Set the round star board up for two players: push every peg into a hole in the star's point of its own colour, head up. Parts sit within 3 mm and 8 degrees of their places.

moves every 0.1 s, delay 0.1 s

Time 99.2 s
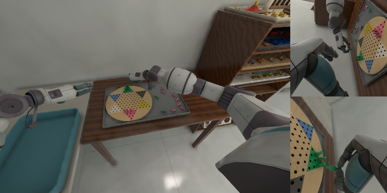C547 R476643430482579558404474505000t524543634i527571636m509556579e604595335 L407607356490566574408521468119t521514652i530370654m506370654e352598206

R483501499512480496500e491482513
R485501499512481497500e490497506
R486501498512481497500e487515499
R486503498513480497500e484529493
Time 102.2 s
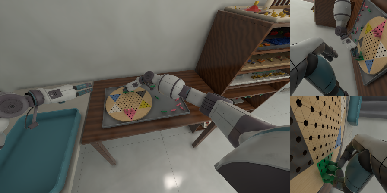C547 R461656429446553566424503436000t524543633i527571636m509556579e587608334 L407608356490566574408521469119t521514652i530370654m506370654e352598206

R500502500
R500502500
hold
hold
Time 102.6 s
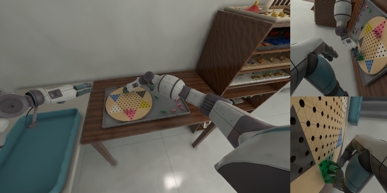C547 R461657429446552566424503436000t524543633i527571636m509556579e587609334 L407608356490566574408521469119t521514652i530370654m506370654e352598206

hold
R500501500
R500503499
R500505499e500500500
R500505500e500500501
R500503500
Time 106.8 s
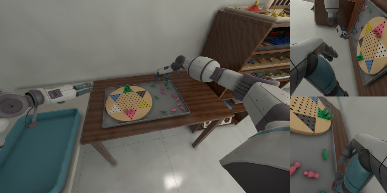C547 R542654449497598521405491529010t524537633i526579636m508554593e616580335 L407607356490566574408521469119t521514652i530370654m506370654e352598205

R545516513484526500500
R523521507490516499500
R506519502496506499500
R500509501
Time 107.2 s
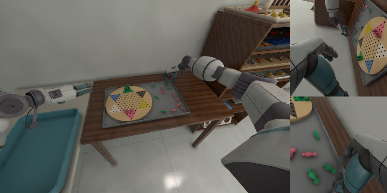C547 R558661453499600500419499558010t524537633i526579636m508554593e614579337 L406608356490566574408521469119t521514652i530370654m506370654e352598206

hold
hold
R499500499
R494505497
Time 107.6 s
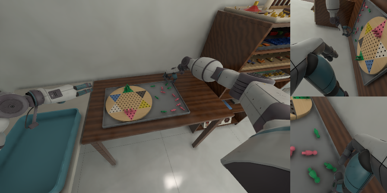C547 R558662453500600501419499558010t524537633i526579636m508554593e613580337 L407608356490566574408521469119t521514652i530370654m506370654e352598206

R485512492500501499500
R483516491
R491515495
R499513499
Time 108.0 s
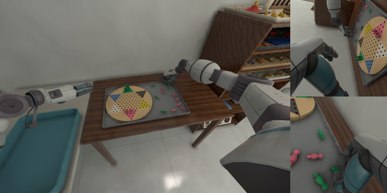C547 R552667450501600501419500559010t524537633i526579636m508554593e613582336 L407608356490566574408521469119t521514652i530370654m506370654e352598206

R500510500
R500506500
R500503500
hold
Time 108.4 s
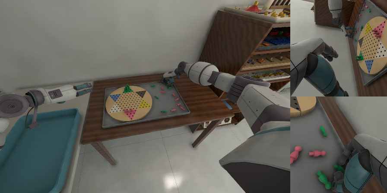C547 R552671450501600501419500559009t524537633i526579636m508554593e611584336 L407608356490566574408521469119t521514652i530370654m506370654e352598205

hold
Ri500500499
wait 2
Rt499503500i500496500
Rt500505500
Ri501496501
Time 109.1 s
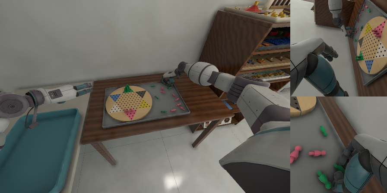C547 R553671450501600501419500559009t524537633i526579635m508554593e611584336 L407608356490566574408521469119t521514652i530370654m506370654e352598206

Rt500503500i500495501
Rt500503500i501495500
R500501500t500498500i500499500
Rt501502498i501497498m500500499
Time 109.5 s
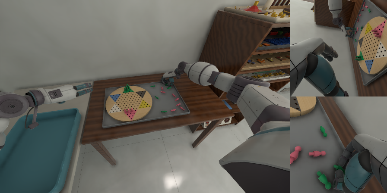C547 R552671450500600501419500559002t524542634i527573636m508554593e611584336 L407608356490566574408521469119t521514652i530370654m506370654e352598206

Rt501506496i501494496m500499496
Rt501510495i501491495
Ri501492496m500500496
R499495500t501510496i501491496m500500496
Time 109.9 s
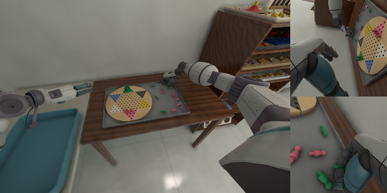C547 R552671450501600501419500559000t524542632i527572634m508553589e611584336 L407608356490566574408521469119t521514652i530370654m506370654e352598206

R498486499m500500496
R492480493500505500500m500500496e516485497
R481481484500512500500m500500496e522480494
R472488476500515500500e521483493
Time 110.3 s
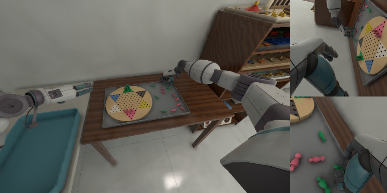C547 R551666449501600501421500561000t524543632i527571634m508554585e614581335 L407608356490566574408521469119t521514652i530370654m506370654e352598205

R466494474500516501500m500500496e515488494
R465500472500516501500
R463500472500516501500
R464503471499517500500m500502498
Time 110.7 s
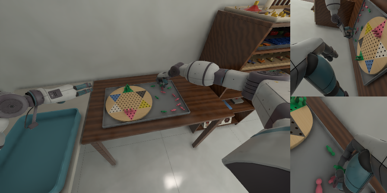C547 R535663437500600501439499579000t524543632i527571634m509554580e621575333 L407607356490566574408521469119t521514652i530370654m506370654e352598205

R463509471499520500500
R471514478500517500500
R485519489501510500500
R496517497
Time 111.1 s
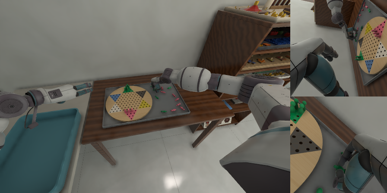C547 R523666427500600500459500591000t524543632i527571634m508556579e619580333 L407607356490566574408521469119t521514652i530370654m506370654e352598206

R500511500
hold
hold
hold
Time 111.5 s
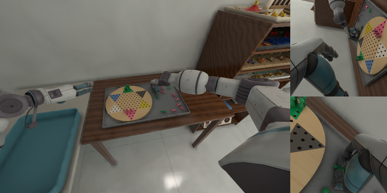C547 R521671426500600501462499592000t524543632i527571634m508556579e617583333 L407607356490566574407521469119t521514652i530370654m506370654e352598206

R500501500
hold
hold
R500500500500501500500t502507497i501494497
R500499500t500502499i500498499
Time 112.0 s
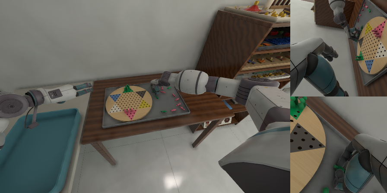C547 R521671426500600501462499592000t524543632i527571634m508556579e617583333 L407607356490566574408521469119t521514652i530370654m506370654e352598206

Rt500499500i500501500
R500499500499500501500
R501499501498499504500t500499500
R503500502496498508500i500501500
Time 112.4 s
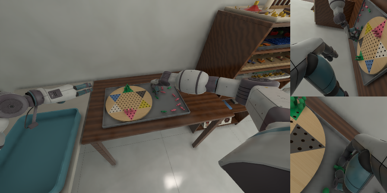C547 R521671426500600500463500593003t524541633i527573635m508556579e618583333 L407607356490566574408521469119t521514652i530370654m506370654e352598205

R505501502494498513500t500497500i500503500
R507500503492497517500t500496500i499504500e509492496
R507499503492497517500m500500501
R506498504493498516500t500499500i499503500m500499506
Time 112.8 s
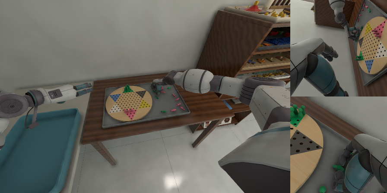C547 R523671427480597490459501591008t524538633i526576635m508556579e620581331 L407607356490566574408521469119t521514652i530370654m506370654e352598206

R505501502493498515500m500498509
R505501503493498516500m500498509
R505504503492497517500m500500507
R505505503492497517500m500501505
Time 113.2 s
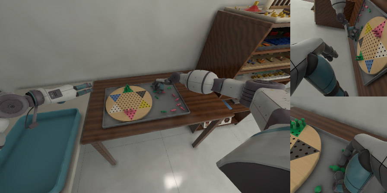C547 R524670427459589480456500590008t524538633i526579635m508553588e621583330 L407608356490566574408521469119t521514652i530370654m506370654e352598206

R505504502493498515500
R503503501495498512500t500500501m500500502
R502503500497499506500m500500501
hold
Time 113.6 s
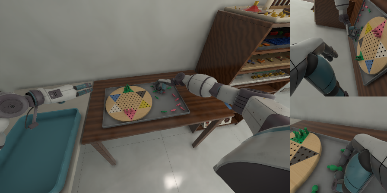C547 R525671428444577471452499588008t525538633i526579635m508554592e618594327 L407608356490566574408521469119t521514652i530370654m506370654e352598206

Rt499499501
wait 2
Rt499502500i500497500
R500503500t499504500i500495500
hold
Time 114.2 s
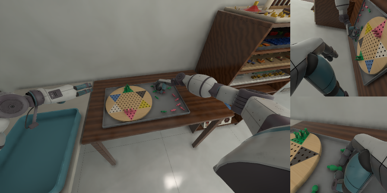C547 R525671428443577470453499588007t525539633i526577635m508554592e617594327 L407608356490566574408521469119t521514652i530370654m506370654e352598206

Ri501495500
Rt499503500i501495500
Ri501495500
Rt499499500i500499500
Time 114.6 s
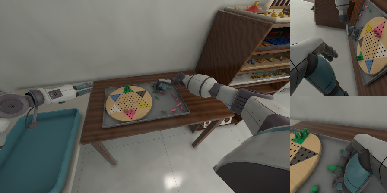C547 R525671428443577470453499588001t525542633i527572635m509554592e617594327 L407608356490566574408521469119t521514652i530370654m506370654e352598206

R499503499t499503498i500496497m500500498
Rt500507496i501493495m500499496
Rt500509496i502492495
R500497499t500510497i502492497m500500496
